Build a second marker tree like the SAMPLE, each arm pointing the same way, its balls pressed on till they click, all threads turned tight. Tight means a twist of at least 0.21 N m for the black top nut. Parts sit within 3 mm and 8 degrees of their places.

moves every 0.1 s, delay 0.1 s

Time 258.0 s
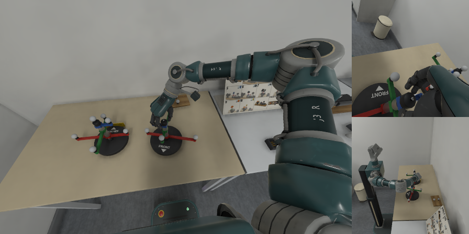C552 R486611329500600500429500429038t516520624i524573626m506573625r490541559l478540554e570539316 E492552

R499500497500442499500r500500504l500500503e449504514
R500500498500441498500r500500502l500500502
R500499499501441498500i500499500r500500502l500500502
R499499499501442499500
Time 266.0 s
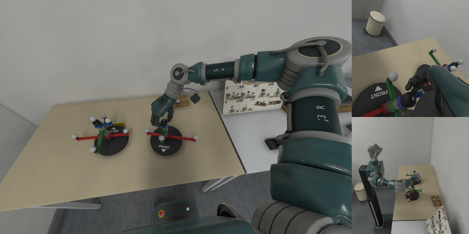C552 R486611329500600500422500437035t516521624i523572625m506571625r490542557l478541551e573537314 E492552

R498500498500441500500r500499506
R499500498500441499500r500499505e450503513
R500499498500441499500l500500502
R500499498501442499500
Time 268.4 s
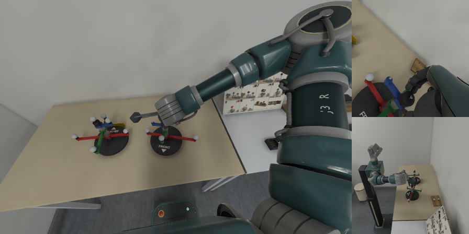C552 R486611329500600500476500597037t515521624i523573625m506573625r490540566l479539560e564525314 E492552

R500500499
Rt500505500i501495500m500495500
hold
R498500499500501500500t500505500i500495500m500495500
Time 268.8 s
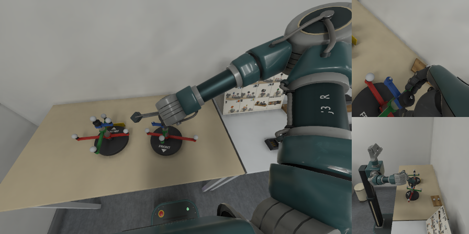C552 R486612329500600500476500597032t515523624i524570625m506570625r490540566l479539560e565525314 E492552

Rt500505500i500495500m500495500
R498500499500507500500t500504500i500495500m500495500
R499499499500518500500t500499500i500499500m500497500
R499500498500532500500t501507498i499497499m500498499e469500508
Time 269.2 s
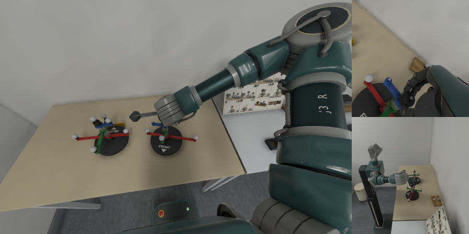C552 R486612330499600500483500598024t515526625i524566626m506566626r490540566l479539560e564525314 E492552

R499500498500545500500t502514496i499494498m500496497r500500497l500500498
R499500498500554500500t502519495i499492498m499493497l501500497
R499499499501558499500t503517495r500500497
R500499499501559499500i498491497r500500497l501501497e460512507
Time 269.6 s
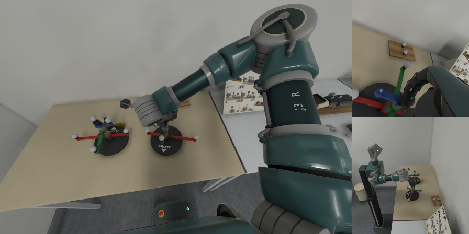C552 R486612329499600499544501590021t513529624i524565625m506565625r490540563l479539557e550526318 E492552

R500499498500559500500r500500497
R500499498500559500500r500500497l500500498
R500499498500558500500r500501497l500500498
R500499498500558500500e490514503
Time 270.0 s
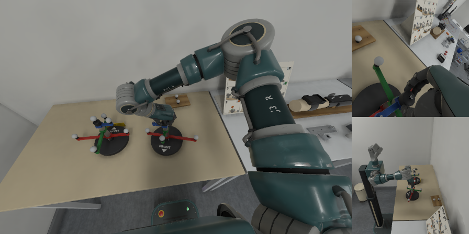C552 R487612329500600500596500529021t514528624i524565625m506564625r490540560l479540554e537532321 E492552

R500499498500558501500r500501498l500501498
R501499497500558500500
R501499497500558500500r500501498l500501498
R501499497500558501500
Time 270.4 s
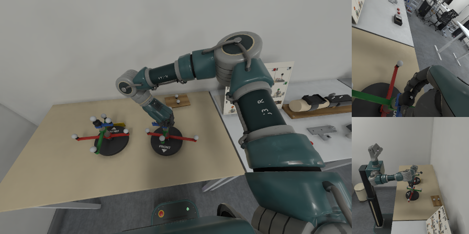C552 R487612329500600500587500452021t515528624i524564625m506563625r490541558l479540552e535538321 E492552

R501499497500558501500
R501499497500558501500i499492498r499501499l500501499e532504499
R500499497500558501500
R500499497501558501500
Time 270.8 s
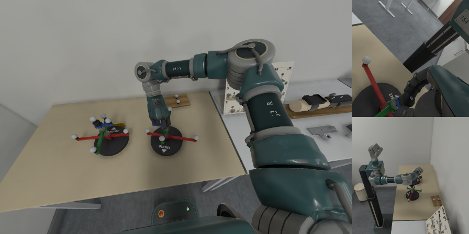C552 R486612328500600500526500403021t514527624i524563625m506562624r490542556l478542551e545541322 E492552

R500499497500558501500
R500499498500558501500
R500499498500558501500
R500499498501558501500e544484481
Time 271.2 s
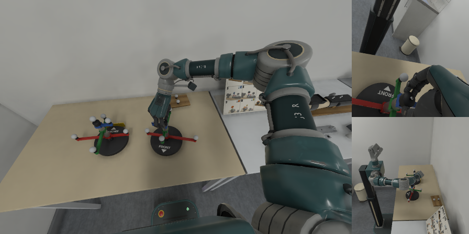C552 R486612329501600500448500414021t512527624i524563625m505563625r490542556l478542550e562541319 E492552

R501499498501558501500t506519495r500501500
R501499498501553501500
R500499498501543501500
R500499498501529500500
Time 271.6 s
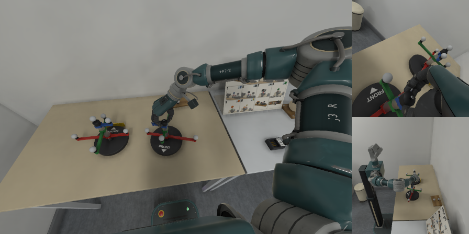C552 R486612329500600499403500474021t513529624i524565625m505564625r490543556l478542550e576532311 E492552

R500499498501514500500
hold
hold
Rt504512497i499492498m500495498
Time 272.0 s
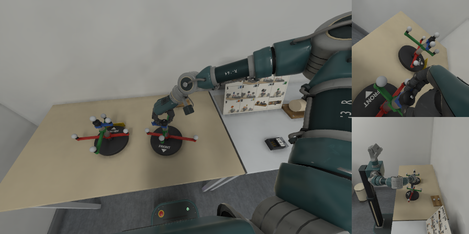C552 R486612329500600499400500493021t514529624i524565625m505564625r490543556l478542550e577525309 E492552

R499499497501498500500t501504499i499497499m500498499
Rt500499500i500501500m500501500
R499499497501496500500t500499500m500501500
R499499497501487500500t500498500i500502500m500502500
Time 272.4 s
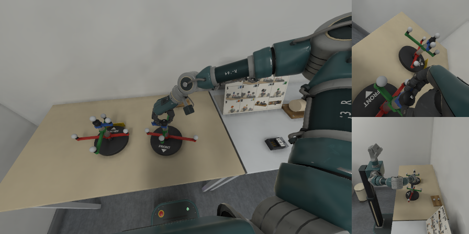C552 R486612329500600499400500491024t514527624i524567626m505566625r490543556l478542550e577526309 E492552

R499500497501476500500t500498500i500502500m500502500
R499501498500461499500t500495500i500505500m500506500r500499501l500499501
R498500498500449499500t501495500i500505500m501507500r500499502l501497503
R497500498500443499500r500498506l500499504
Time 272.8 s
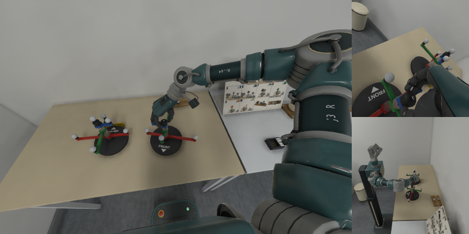C552 R486612329500600500412500453032t514524624i524570626m505570625r490542556l478541551e576534312 E492552

R498500498500442500500m501501500r500499504l501499503
R499500497499442499500r500499507l501499505
R499499498500441499500m500499500l501499504
R499499498500441499500r500499503l500500504e450501510
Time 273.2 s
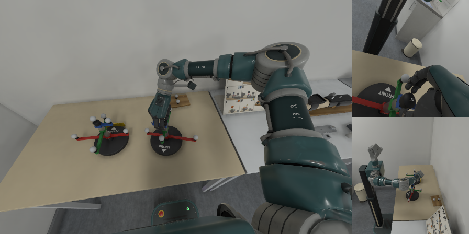C552 R486612328500600500472500404037t515521624i524573626m507573625r490541563l479539557e561542319 E492552

R500500498501442499500r500500502
R500500499501442499500r500500501
R500500499501442499500
R500499499501441498500
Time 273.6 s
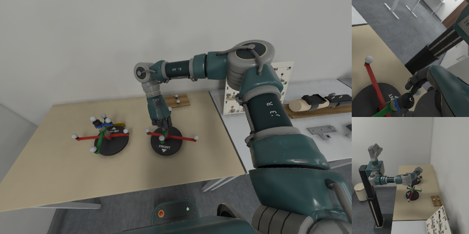C552 R486612328498600499550500413037t515521624i524573626m506573625r490540566l478539559e544542322 E492552

R500499499501441498500e477488498
R499499500501442499500
R499500500501442499500
R499500500501442499500
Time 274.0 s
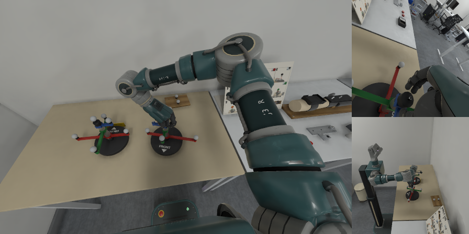C552 R487612329499600499597501476037t515521624i524573626m506573625r490540566l478539559e536538322 E492552

R499499500501442499500
R499499500501442500500e514482496
R499500500500442500500
R500500500500442499500
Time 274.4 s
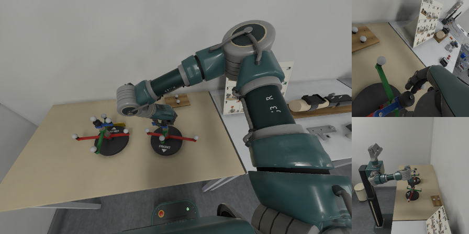C552 R487612329499600500584500554037t515521624i524573626m506573625r490540566l478539559e538532321 E492552

R499500499500442499500
R499499499500442500500
R499499499500444500500e548490488
R499499499500453500500
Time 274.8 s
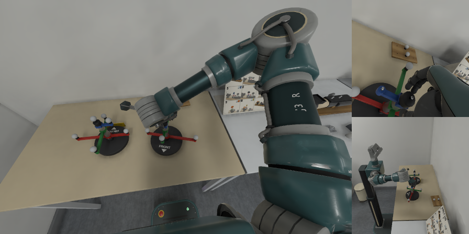C552 R486612329500600499519500598037t515521624i524573626m506573625r490540566l478539559e551527318 E492552

R498499499500464500500
R498500499500479500500
hold
R499500499
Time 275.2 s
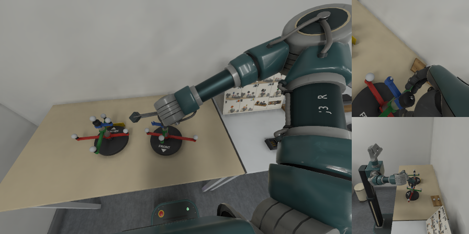C552 R486612329500600500476500597037t515521624i524573626m506573625r490540566l478539559e564525315 E492552

hold
hold
Rt500505500i500494500m500495500
R499500499500501500500
R499500499500502500500i500494500m500495500
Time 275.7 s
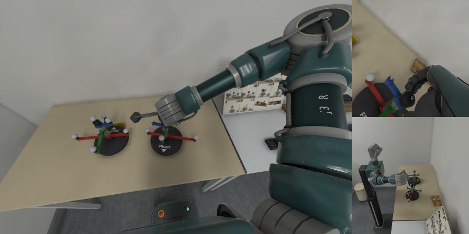C552 R486612329500600500476500597035t515522624i524572626m506572625r490540566l478539559e565525314 E492552

R499500499500504500500t500504500i500494500m500495500
R500499499500512500500i500494500m500495500
R500499498500523500500t500499500i500499500m500495500
R499500498500539500500t500501500i499497499m500499500
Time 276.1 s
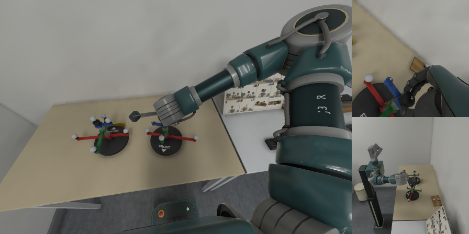C552 R486612330500600500483500599024t515526624i524565626m506565626r490540566l478539559e563526315 E492552

R499500498500551500500t501508498i499494498m500498498r500500499l501500499e455505511
R499500498501557500500t502515496i498491497m500495497r500500497l501500497
R500499497501558500500t502518495i498490497m499492496
R500499497500558500500r500500497l501500497
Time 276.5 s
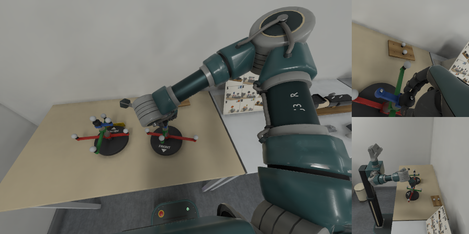C552 R486612329499600500545501589022t514527624i524563625m507565625r490540565l479539558e548527319 E492552

R500499497500558500500m499492497r500500497l501500498
R500499497500558500500l500500498e477511503
R500499497500558500500r500500497l500500498e481501500
R500499497500558500500
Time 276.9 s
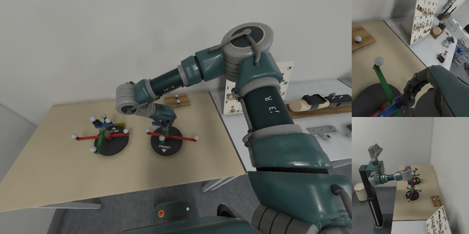C552 R487612329499600500596501529021t515527624i524564625m506564625r490540561l479539555e537534321 E492552

R500499497500558500500r500501497l500501498e498509502
R500499497500558501500
R500499497500558501500
R500499497500558501500r500501498l500501499
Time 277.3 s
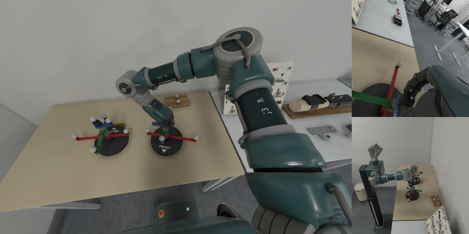C552 R487612329500600501587500451021t515527624i524563625m506564625r490541558l479540553e535536321 E492552

R500499497500558501500e527507501
R499499497500558501500
R499499497500558501500t501518495i499493498m500495498r499501499l500501499
R499500498500558502500
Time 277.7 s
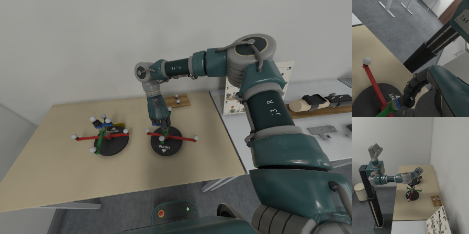C552 R486612328501600500525500403021t514526624i524562625m506563624r490542556l478541552e545539321 E492552

R499500498501558501500
R499499498501558501500
R499499499501558501500
R500500499501558501500t505518495m500493498r500501500
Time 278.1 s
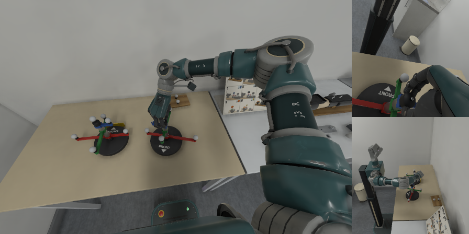C552 R486612328501600500448500414021t512526624i524562625m506564625r489542556l478542551e563538318 E492552

R500500500502557501500
R500499500502548501500
R501499499501537501500
R500499499501521501500
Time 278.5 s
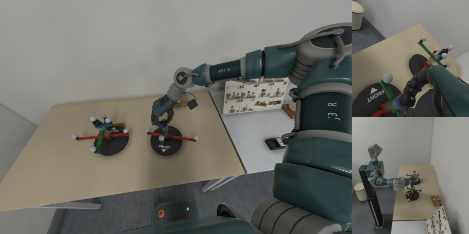C552 R486612329501600499404501474021t513527624i524563625m506565625r490543556l478542551e575530311 E492552

hold
hold
Rt503511497i499493498m500494498
Rt502512497
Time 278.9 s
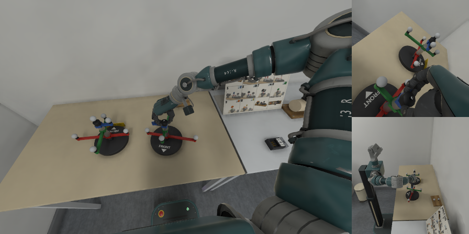C552 R486612329500600499400500492021t514528624i524563626m506565625r490543556l478542551e576524309 E492552

Rt501506499i499496499m500497499
R500498498t500501500i499500500m500499500
R500498499500499500500t500499500i500501500m500501500
R500498499t500499500i500501500m500501500
R500498499500498500500t500498500i500501500m500502500
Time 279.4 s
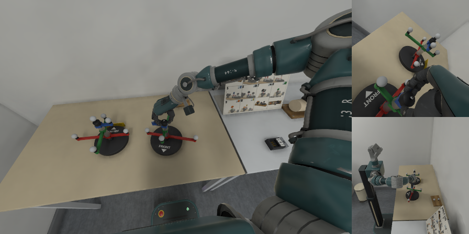C552 R486612329500600499400500491025t514526624i524566626m506567626r490543556l478542551e576524309 E492552

Rt500497500i500502500m500502500
R499499498500493500500t500492500i499510499m500508499r500498503l501498502
R498500498500482499500t501491500i499513499m500510499r500497504l500499503
R498500498500468499500t501494500i499509499m500508499r500498507l501498506
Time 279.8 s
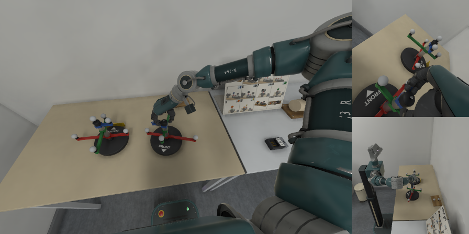C552 R486611329500600500401500484036t514521624i524573626m506572625r490542558l478541552e577526309 E492552

R498500498500454499500i500503500m500503500l500500504
R498500498500444500500t500499500i500499500r500500504l500500502
R498500498500440500500l500500502
R498501497499440500500i500499500r500500502
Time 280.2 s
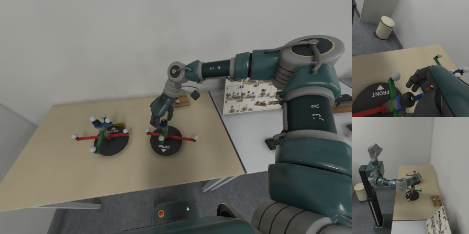C552 R486611329500600500431500427046t515517624i524578625m506578625r490540564l478540557e570537315 E492552

R499503497500440499500r500500502
R500507497500440499500l501500501e448506512
R500511498500440499500
R500512499500444498500
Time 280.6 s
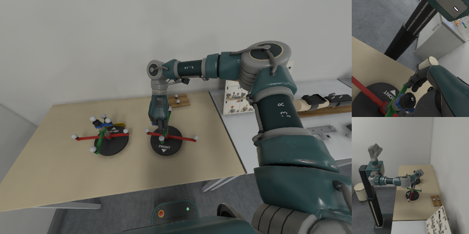C552 R486613328499600500507500400046t515516624i524578625m506578625r490540566l479540558e553542321 E492552

R500510499501450498500l500499501
R500506499501458499500
R500502499501465499500
R500500499501471499500
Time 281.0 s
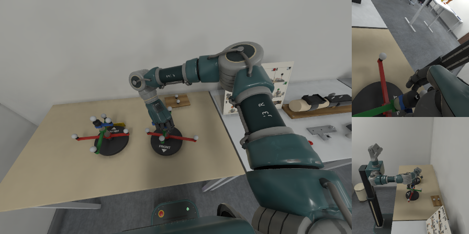C552 R487617328499600499567500426046t515516624i524577625m506578625r490540566l478539559e540543323 E492552

R499500499501475499500
R499500499500481500500
R499500499500486500500
R499500498500491500500
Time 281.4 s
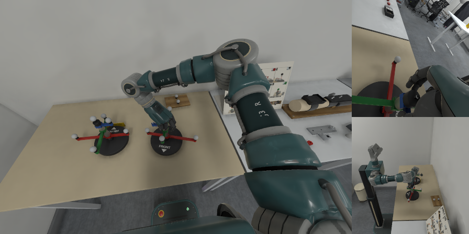C552 R487617329499600499587500450046t516516624i524577625m506578625r490540566l478539559e536541322 E492552

R499500498
R499497498501503499500
R499494498501512499500t497501500e501495499
R499490498500515500500t496501500e504494499
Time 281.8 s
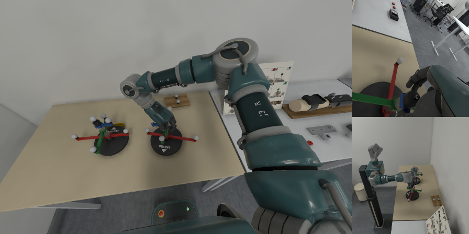C552 R487616329500600500588500452047t517516624i524577625m506578625r490540566l478539559e535541322 E492552

R499487499500511501500e505494499
R499488498500499500500t499500500e501495499
R499492499500485500500t501500500
R499496499500469499500
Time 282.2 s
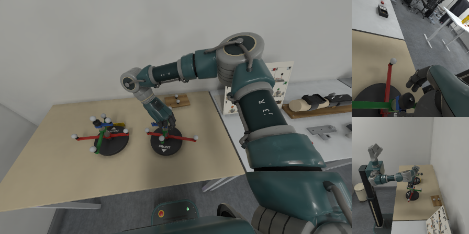C552 R487612329500600500584500446046t514517624i524577625m506578625r490540566l478539559e536538322 E492552

R499498499500454499500
R500499499500444499500
R500499500500441500500
R500499500500441500500e512483496
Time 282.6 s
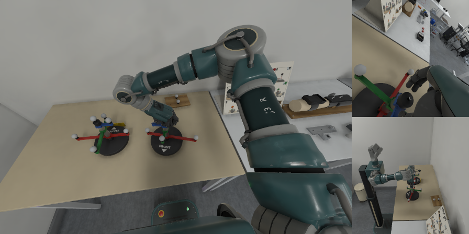C552 R487611329500600500600500507046t514517624i524577625m506578625r490540566l478539559e535535321 E492552

R499500500500440499500
R499500499500440499500
R499500499500441500500
R499499499500441500500
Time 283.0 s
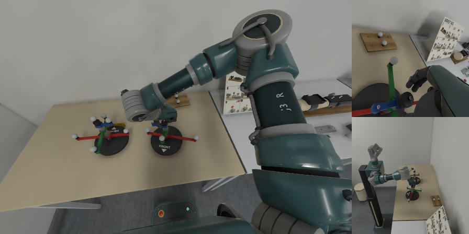C552 R487611329500600499562500579046t514517624i524577625m506578625r490540566l478539559e542528320 E492552

R499499500500441500500e549491489
R499499500500441500500
R499500499500441500500
R499500499500442500500e552499480
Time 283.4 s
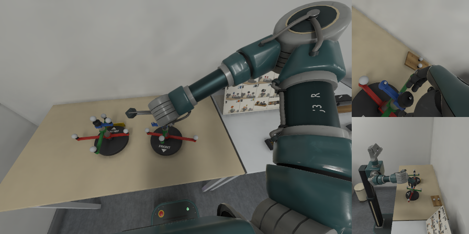C552 R486611330500600499484501599046t515517624i524577625m506578625r490540566l478539559e560525316 E492552

R499500499500445500500
R499499499499450500500
R499499500499458501500e518496489
R498499501500468502500e514504494
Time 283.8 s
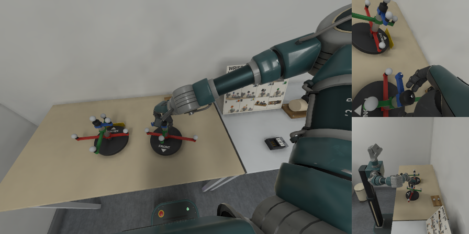C552 R486611329502600500422502562046t515517624i524577625m506578625r490540566l478539559e575522309 E492552

R499500501500482501500e510508498
R499500500500493501500
hold
hold
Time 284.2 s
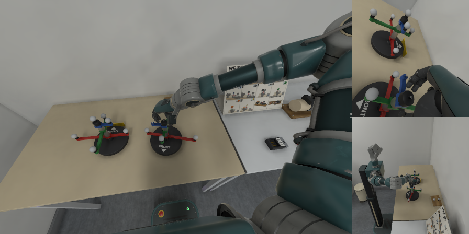C552 R486611329500600500409500543046t515517624i524577625m506578625r490540566l478539559e579524307 E492552

hold
Rt500505500i500495500m500495500
R499501498500501500500
Ri500495500m500495500
R498501498500502499500t500504500i500495500m500495500
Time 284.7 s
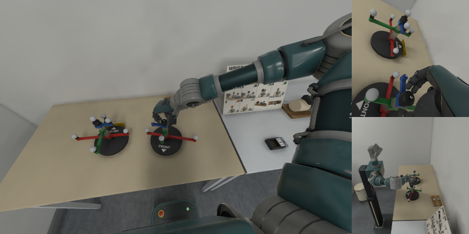C552 R486611329500600500410500543037t515521624i524573625m506573625r490540566l478539559e579524307 E492552

Rt500504500i500495500m500495500
R498500498500503500500t500504500i500495500m500495500
R499500498500512500500t500504500i500495500m500495500
R500501498500524500500t500504500i500495500m500495500
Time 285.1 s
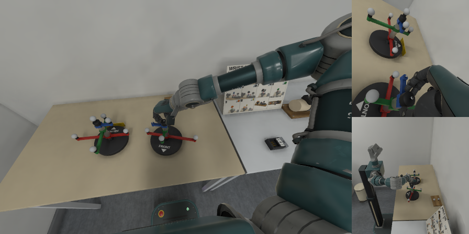C552 R486612329500600500412500547027t515525624i524567625m506567625r490540566l478539559e579525308 E492552

R499500498500538500500t500505500i500495500m500499500e499526510
R499500499501549500500t500505500i500501500
R500500499501556500500t501505499i499497499m500496498
R500500500501559500500t501510497i499493498m500491497r500500497l501501498
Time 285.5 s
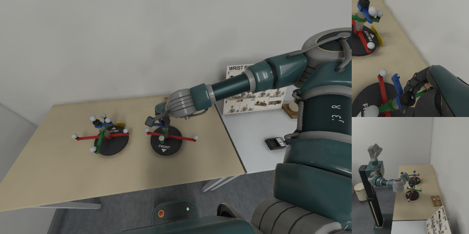C552 R486612329500600499449501586024t514528625i524566626m506567626r490540566l478539559e577533311 E492552

R499500499500559500500t502516495i498489497m500488496e445502520
R500499499500559500500m500490496r500500497l501500497e444498516
R501499498501559500500t502517495m499490497r500500497l501500498
R501499498500559499500l500500498e448494506
